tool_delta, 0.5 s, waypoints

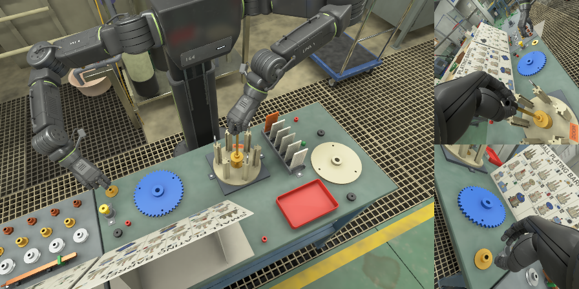R -422 739 374, 1 100 0, 81 0 -59, 29, tips 12 19 104, 20 60 106, 5 60 105, -8 33 55, -18 33 50. L 27 596 466, 0 100 0, 72 0 69, 7, tips 12 -28 105, 21 -47 106, 6 -49 105, -9 -36 47, -18 -35 43. Base. Camera 824, -5 82 57, 100 6 0

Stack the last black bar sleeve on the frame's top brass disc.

R500500500500500500501t500500501r500501499l500500500 L499501534500500500493t501488496i498507497m500505498r500501500l500500500 B500500500
